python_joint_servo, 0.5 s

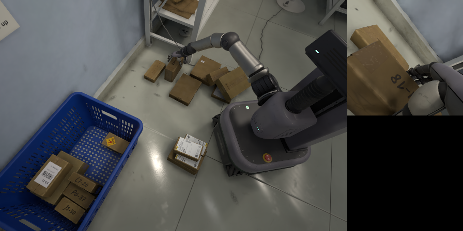R joints 125 61 -23 65 48 -13 -74, 397 -632 116, 0 1 -100, 81 -59 0, 81, tips 12 -12 103, 18 90 103, 3 91 105, -10 91 102. Torso joints 71. Base. Camera 656 264 1104, -16 -43 -89, -98 17 10
arm.servo_j([2.177, 1.065, -0.395, 1.136, 0.836, -0.221, -1.293])
arm.gripper.move(0.081)
arm.move_thumb(0.012, -0.012, 0.103)
arm.move_index(0.018, 0.090, 0.103)
arm.move_middle(0.003, 0.091, 0.105)
arm.move_ring(-0.010, 0.091, 0.102)
torso.move(0.071)
base.move(0.000, 0.000, 0.000)

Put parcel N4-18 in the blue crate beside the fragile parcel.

arm.servo_j([2.167, 1.071, -0.383, 1.130, 0.834, -0.219, -1.295])
arm.move_thumb(0.012, -0.006, 0.105)
arm.move_index(0.018, 0.087, 0.105)
arm.move_middle(0.003, 0.086, 0.106)
arm.move_ring(-0.010, 0.086, 0.102)
